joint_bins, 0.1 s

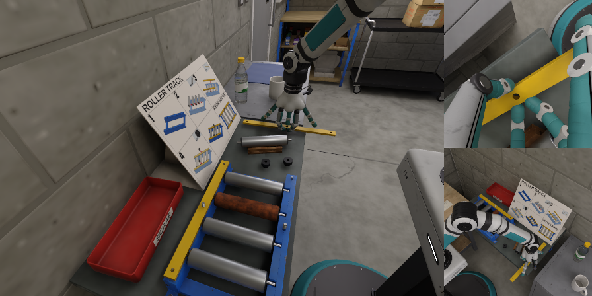R joints 41 33 105 0 42 -131, 457 -343 23, 0 0 -100, -1 100 0, 21, tips 0 -21 147, 100 -33 140, 10 14 146, -10 14 145, -99 -32 141. Torso joints 730. Base. Camera 425 426 527, 29 -72 -63, -94 -34 -5

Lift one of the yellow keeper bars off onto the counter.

128 129 128 128 127 128 9 128 128 128 128 128 128 128 128 128 128 128 128 128 128 128 128 128 128 128
